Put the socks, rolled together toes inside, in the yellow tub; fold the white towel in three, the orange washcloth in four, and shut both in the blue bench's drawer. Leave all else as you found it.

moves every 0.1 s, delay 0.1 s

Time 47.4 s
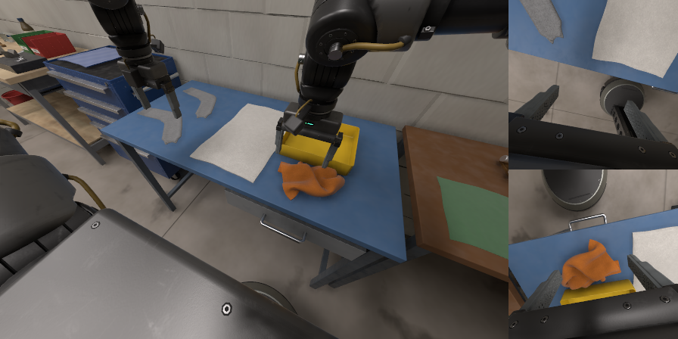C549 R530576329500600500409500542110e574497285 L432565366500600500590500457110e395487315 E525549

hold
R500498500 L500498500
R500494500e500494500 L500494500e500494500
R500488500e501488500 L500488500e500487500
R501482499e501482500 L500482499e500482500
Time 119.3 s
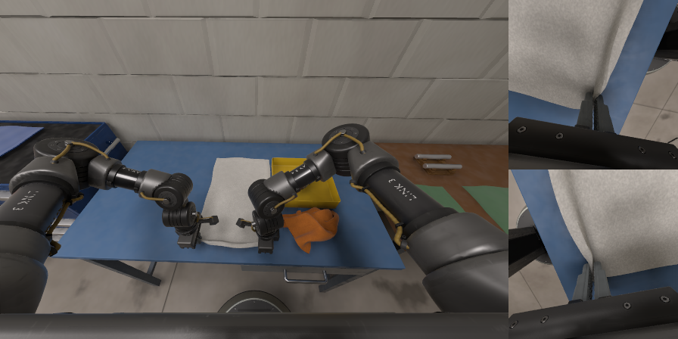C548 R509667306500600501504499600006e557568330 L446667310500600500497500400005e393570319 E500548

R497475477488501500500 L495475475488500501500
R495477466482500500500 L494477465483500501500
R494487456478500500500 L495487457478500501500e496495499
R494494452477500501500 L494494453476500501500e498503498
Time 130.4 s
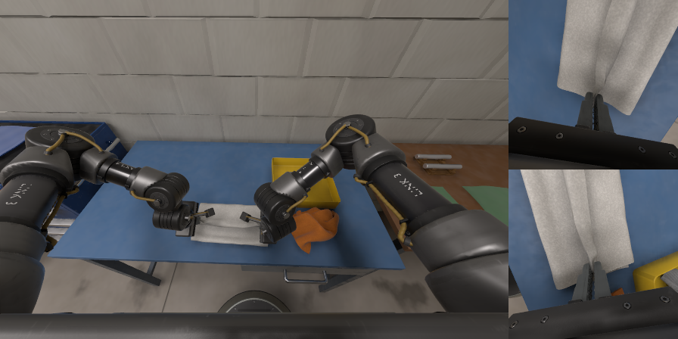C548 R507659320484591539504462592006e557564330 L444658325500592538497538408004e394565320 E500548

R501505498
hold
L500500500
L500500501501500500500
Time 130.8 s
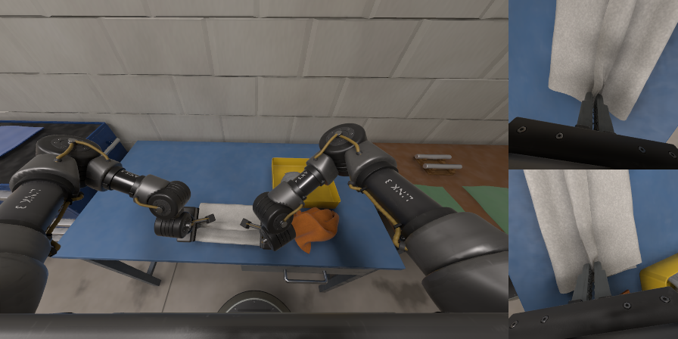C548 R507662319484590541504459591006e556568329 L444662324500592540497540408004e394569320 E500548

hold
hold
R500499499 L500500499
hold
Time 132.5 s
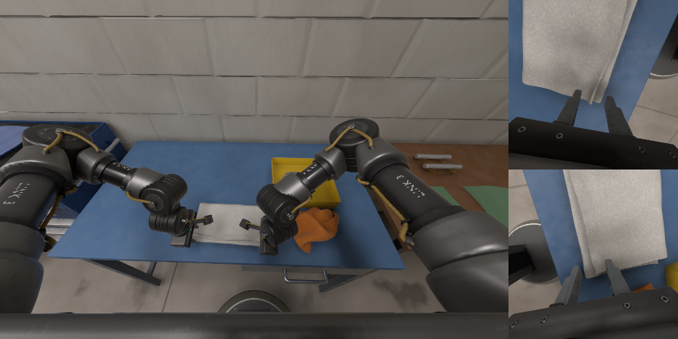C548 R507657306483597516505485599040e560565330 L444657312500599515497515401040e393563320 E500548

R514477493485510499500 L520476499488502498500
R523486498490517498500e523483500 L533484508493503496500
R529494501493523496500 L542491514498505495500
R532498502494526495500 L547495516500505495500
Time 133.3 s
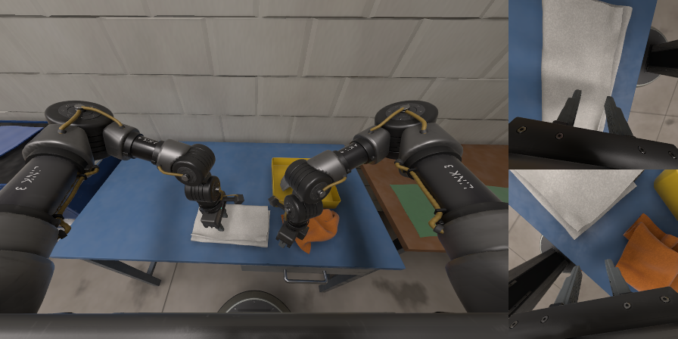C548 R528648304493600497559507580040e581554330 L474646319512599500485502401040e410553328 E500548

R531499501495525495500 L545496515501505494500
R531499501495525495500 L545496515501504495500
R532498501495525495500e528493491 L546495516501504495500e531501504
R532498501495525495500e529492490 L546495515501505494500e531498503
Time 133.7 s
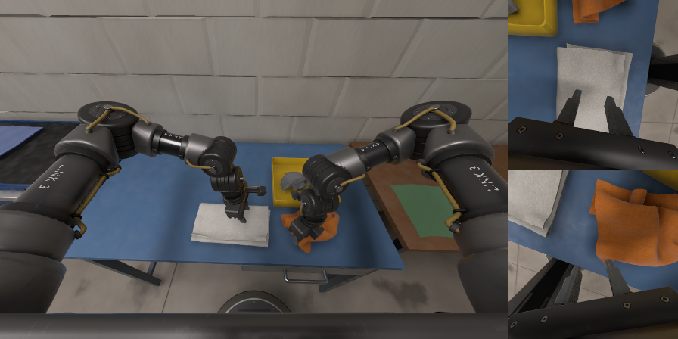C548 R542648305498600491585506552040e594553327 L494645326520598500479504402040e422554330 E500548

R529498501496523496500 L543495514501505494500e528500502
R518499500497514497500 L527497509
hold
hold
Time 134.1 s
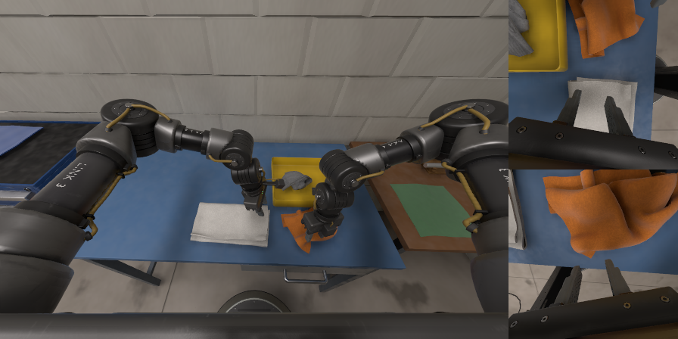C548 R551646305500599486596504527040e604550323 L508642331525597499474506404040e433554331 E500548

hold
L499500500
R501500499
hold
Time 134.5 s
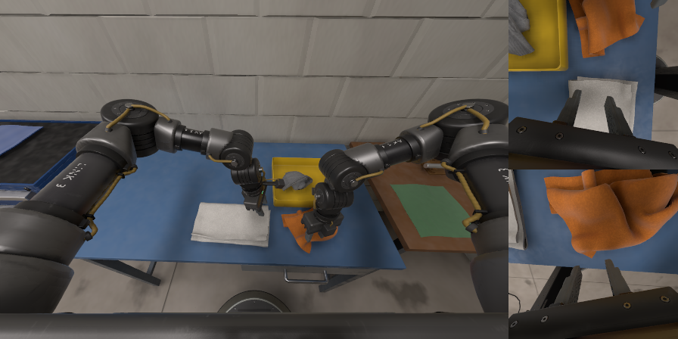C548 R551646305500599486596504528040e605550323 L509643331526597500474507404040e434554331 E500548

L501499499
hold
hold
hold
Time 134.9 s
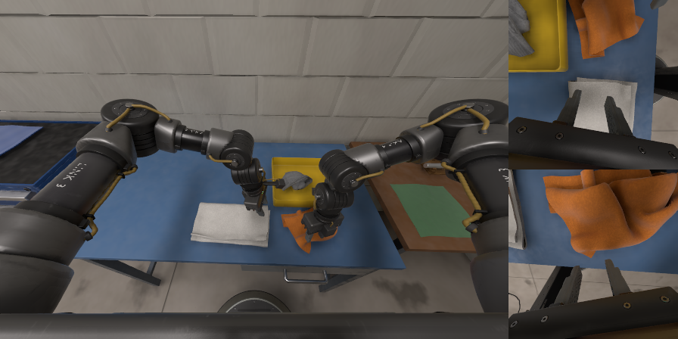C548 R551646305500599486596504528040e604550323 L509642331526597500474507404040e434554331 E500548

L500500500
R499509499503501500500
R497524496507500500500
R496532494509500500500
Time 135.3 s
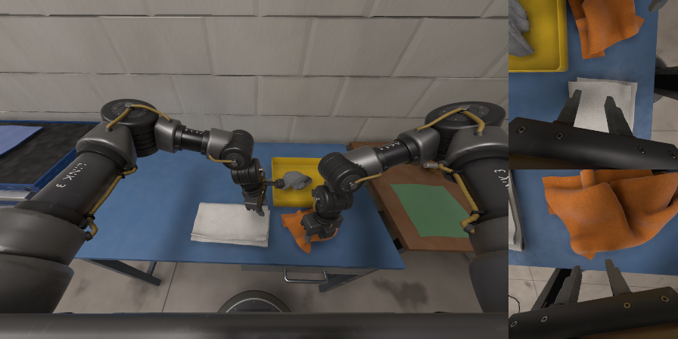C548 R551649305500599489596503527040e604551323 L509642331526597500474507404040e434554331 E500548

R496532495509500500500
R497527496507500500500
R499520497
R499515498
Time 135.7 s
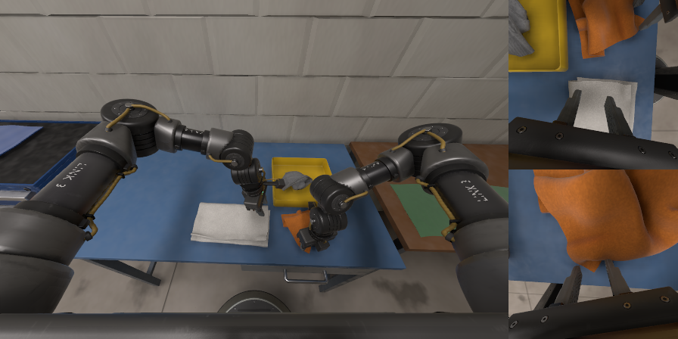C548 R550662302500600500596500528040e599564324 L509642331526597500474507404040e434554331 E500548

R500513500
R500509500
hold
hold
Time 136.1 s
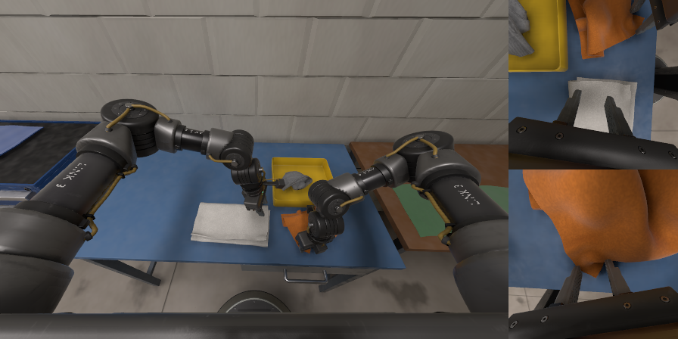C548 R549666303500600501596499528040e599568324 L509642331526597500474507404040e434554331 E500548

hold
R500503500499500500490
R500503500499500500490
R500503500499500501490
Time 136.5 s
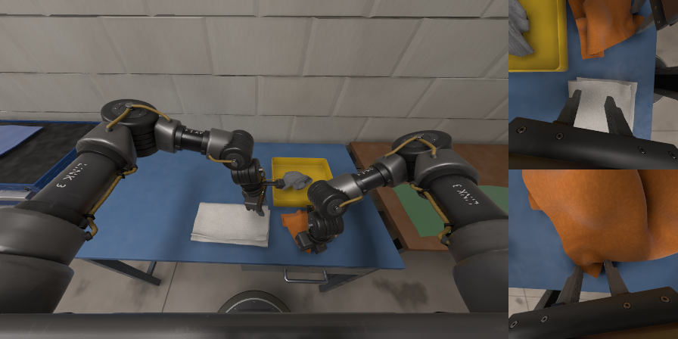C548 R549666303501600501596499528031e599568324 L509642331526597500474507404040e434554331 E500548

R500502499499500501490
R499503499500500501490
R499503499500500501490
R499502499499500500491
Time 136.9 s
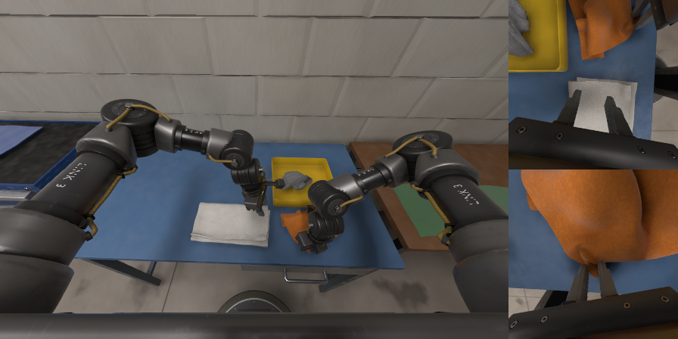C548 R549666303501600501596499527012e599568324 L509642331526597500474507404040e434554331 E500548

R500503499499500500494
R500503499499500501495
hold
hold
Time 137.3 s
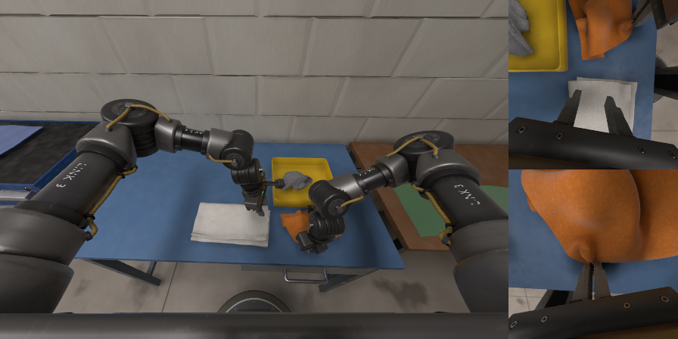C548 R550666303500600501596500527005e600568323 L509642331526597500474507404040e434554331 E500548

R500492499e498490502 L507501497499498500516
R500481499 L514502494499497500500
R501474499 L518502493499496500500
R504472499499499499500 L518502492499495500500
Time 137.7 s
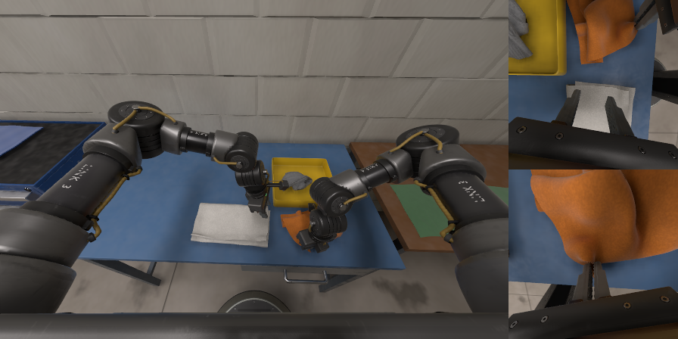C548 R550661302500600500596500527005e599565324 L513643329526597500477506403050e437555331 E500548

R507471498497495500500 L517502492499495500500
R510471497494492501500 L516503492499496500500
R514471496492489501500 L517503492499496500500
R517470495492488501500 L518502493499495500500
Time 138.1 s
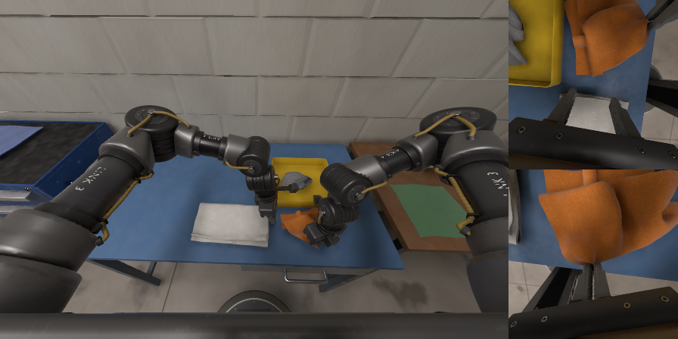C548 R553648301499600495594503535005e604554323 L520645326526597500483504401056e444557330 E500548

R518470495492488501500 L517502492499495500500
R517471495492488501500e521472486 L515502492499496500500
R510482497 L509501495
R503494499498498500500 L503500499
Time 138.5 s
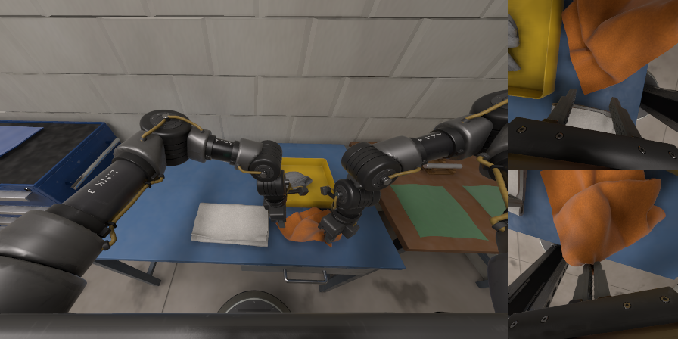C548 R560636300499599484586509550005e614542317 L527645323525597500490502401056e451559329 E500548

hold
hold
hold
R500500499500499500500
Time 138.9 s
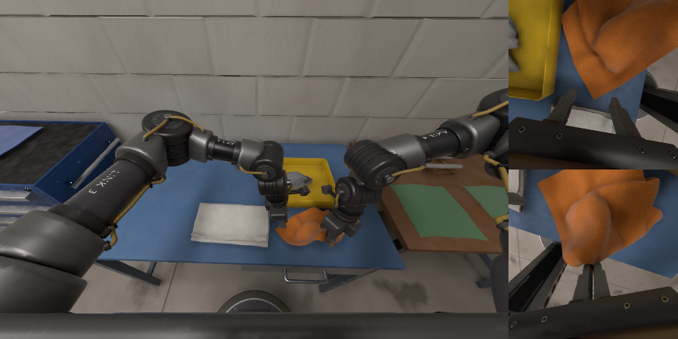C548 R560636299500599483586509550005e615541316 L527645323526597500490502401056e452559329 E500548

L499500499
R500500500
hold
hold
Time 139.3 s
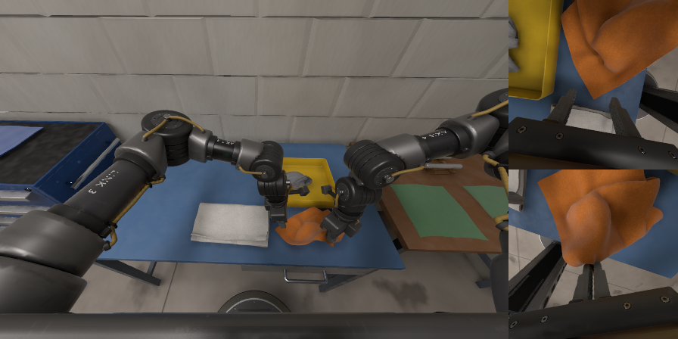C548 R560636299500599483586509551005e615541317 L527645323526597500490502401056e452559329 E500548

hold
L502516499499500500496
L504532498498501500500
L504536498498502500500
L503531499499502500500
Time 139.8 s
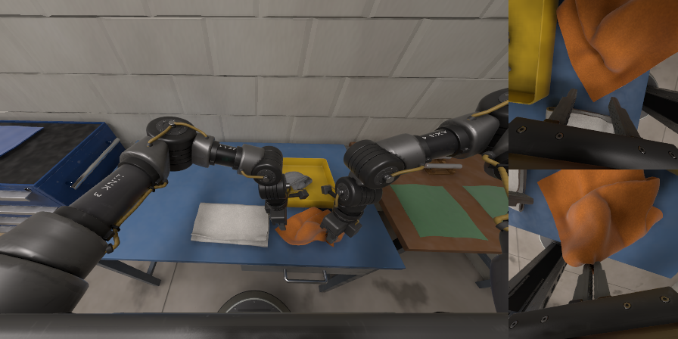C548 R560636300500599483586509551005e615541317 L528652322525597498489501401052e453564329 E500548

L502524499e505514496
L501518499
L501514499
L500512499
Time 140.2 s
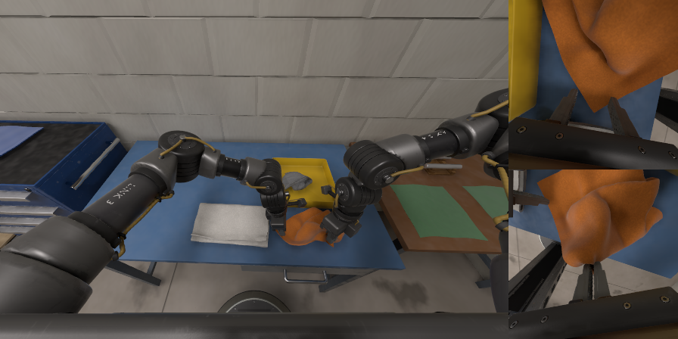C548 R560636299500599483586509551005e615541317 L529664322525597496487500401052e455572327 E500548

L500506500
hold
hold
hold
hold
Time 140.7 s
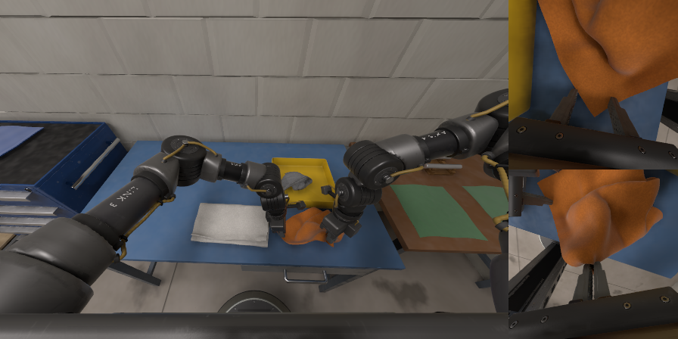C548 R560636299500599483586509551005e615541317 L529666322525597497487500401052e455574326 E500548

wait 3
L499501500500500500490
L499502500500500500490
L500502500500500500490
hold
L500501501501500500490
L499501501501500500490
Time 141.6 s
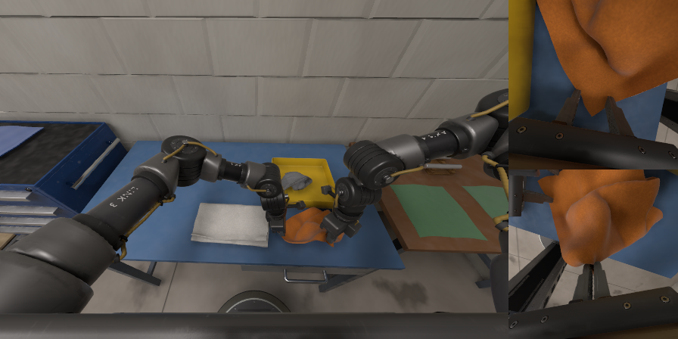C548 R561636300500599483586509551005e615541317 L529667322525597496487499401035e455574326 E500548

L499502501501500500490
L499502501500500500490
L500502501500500500490
L500502501500500500490
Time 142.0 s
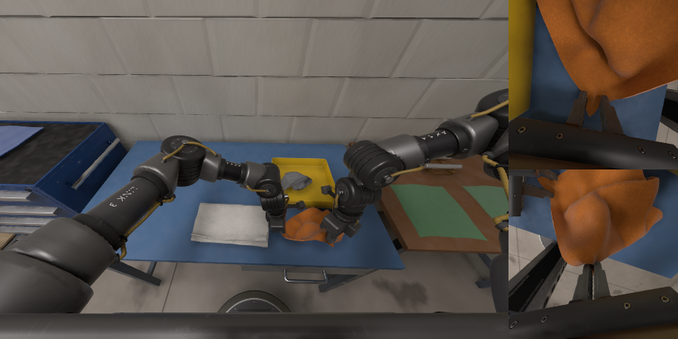C548 R560636300500599483586509551005e615541317 L529667322526597496487499401016e455574326 E500548

L499502501501500500494
L499502501501500500494
hold
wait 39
R513494508502491501500 L501483498500498500500
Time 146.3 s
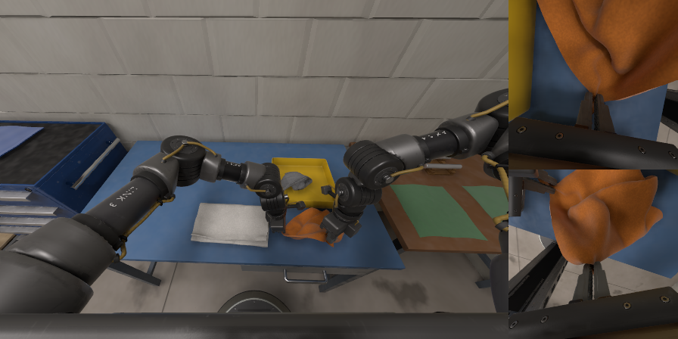C548 R560636300500599483586509551005e615541317 L529666322526597497487500401006e455574326 E500548

R526488516505482501500 L503464495500496500500
R532485519506479502500 L506455493500496500500e503470505
R532485518507479501500 L506455492500496501500e505469504
R532485519507479501500 L505453493500496500500e505469503
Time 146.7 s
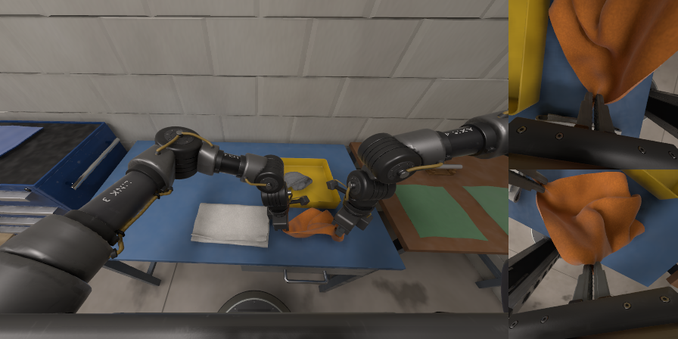C548 R569632305501599489573507568005e623537310 L530655320526597498491500400005e455567327 E500548

R530485519506479501500 L504455494500496500500e504470502
R524483519505480501500 L503457499500496500500e501469501
R519480517504481501500 L501460502499497500500
R513476517503483500500e507479485 L499461508
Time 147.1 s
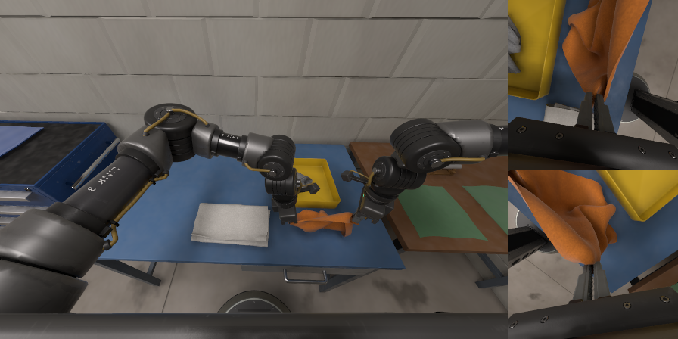C548 R582625313501600498549502587005e635534298 L532635318526597500497500400005e456553329 E500548

R508474516501486500500e500475490 L496463512
R505471516500487500500 L495463515
R504471516500487500500 L495464516
R504473515500487500500e494477495 L496466515e495465495
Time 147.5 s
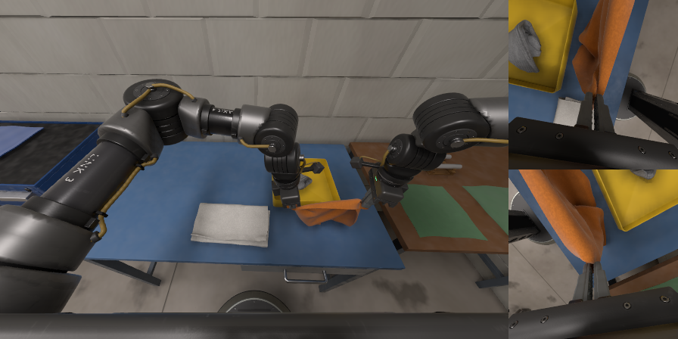C548 R586614320500600500529500596005e637525293 L531618323526597500499500400005e453542329 E500548

R505472515500486499500e492474496 L497464516e495461493
R505472515500487499500e493479496 L496464516e495468494
R504473514500488500500 L496466514
R502483509500492500500 L497479509
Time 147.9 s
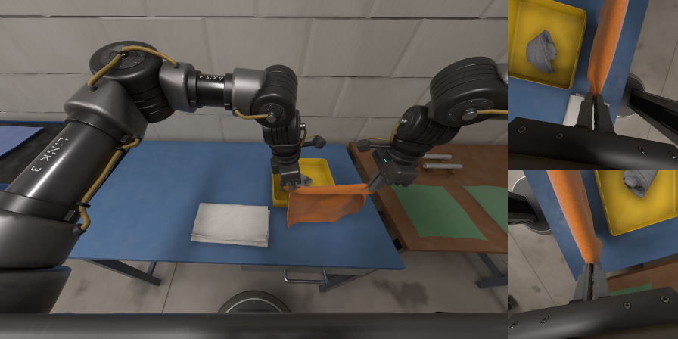C548 R588602327500600500509500600005e634516291 L529603329526597499499500400005e450527327 E500548

hold
hold
hold
hold
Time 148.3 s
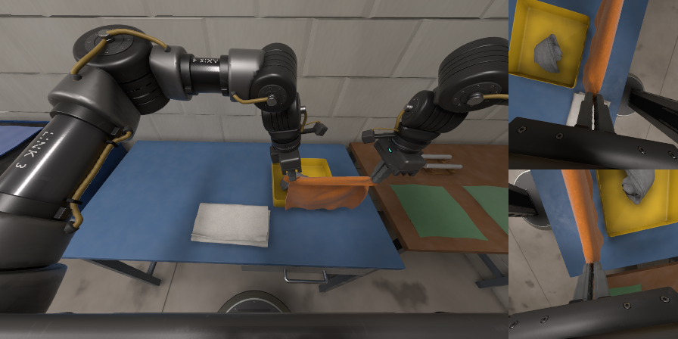C548 R589597329500600500502500600005e634513290 L529598332526596499499500400005e450524326 E500548

hold
hold
hold
hold
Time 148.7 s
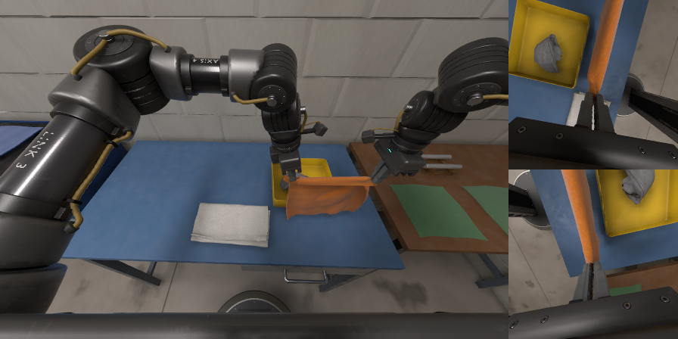C548 R589597329500600500502500600005e634513290 L529598332526596499499500400005e450524326 E500548

hold
hold
hold
hold
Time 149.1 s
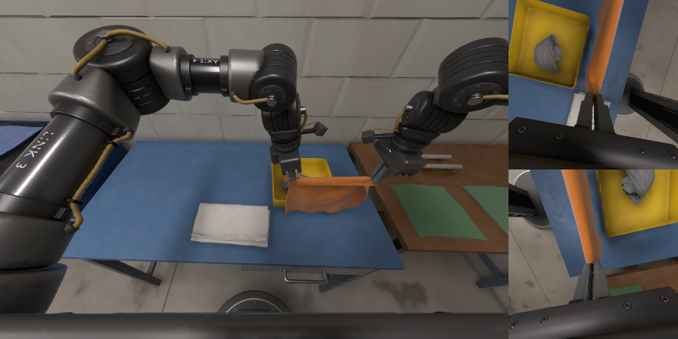C548 R589598329500600500502500600005e633513290 L529598332526597499499500400005e450524326 E500548

hold
hold
hold
hold
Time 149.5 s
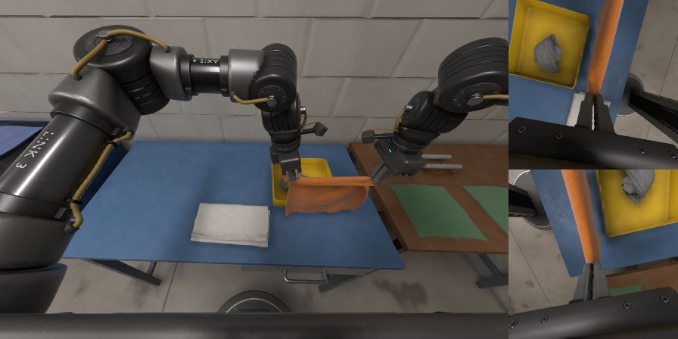C548 R589598329500600500502500600005e634513290 L529598332526597499499500400005e450524326 E500548

hold
R500514500 L499514500
R500529499 L499528499
R500533491 L500533491
